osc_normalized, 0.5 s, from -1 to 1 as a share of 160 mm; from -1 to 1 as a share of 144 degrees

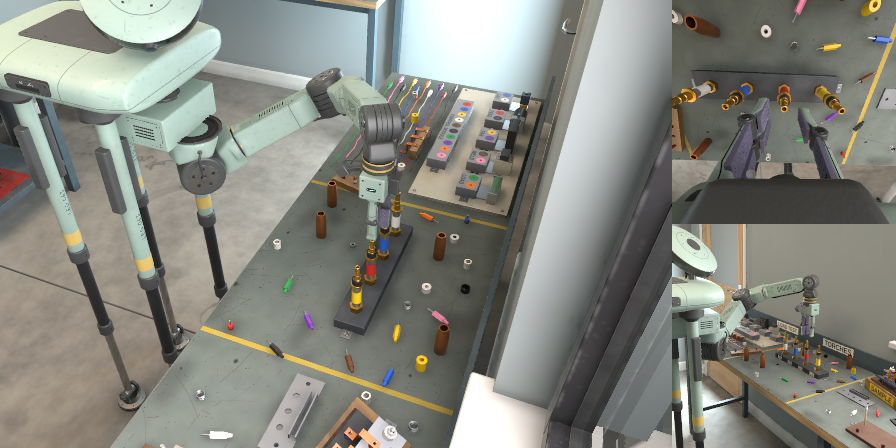R 705 -69 1043, 0 0 -100, 5 -100 0, 36. Base. Camera 1010 -986 1854, -30 70 -64, 92 40 0

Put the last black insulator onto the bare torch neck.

[0.494, 0.199, -0.256, -0.001, 0.000, 0.167, 0.39, 0.000, 0.000, 0.000]
